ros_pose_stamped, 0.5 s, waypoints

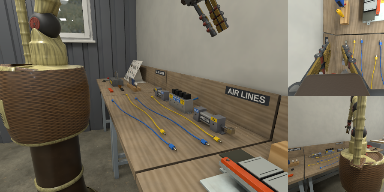R 457 -632 453, 32 -44 -84, -84 28 -46, 34. Base. Camera -179 -942 365, 64 72 -25, 75 -67 0
pose: {position: {x: 0.4573, y: -0.6324, z: 0.4533}, orientation: {x: -0.528, y: 0.801, z: -0.280, w: 0.013}}
gripper: {position: 0.0339}
base: {forward: 0.0000, left: 0.0000, turn_left: 0.000}

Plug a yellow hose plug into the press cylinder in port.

pose: {position: {x: 0.4575, y: -0.6315, z: 0.3309}, orientation: {x: -0.528, y: 0.801, z: -0.280, w: 0.013}}
base: {forward: -0.0001, left: -0.0002, turn_left: 0.000}
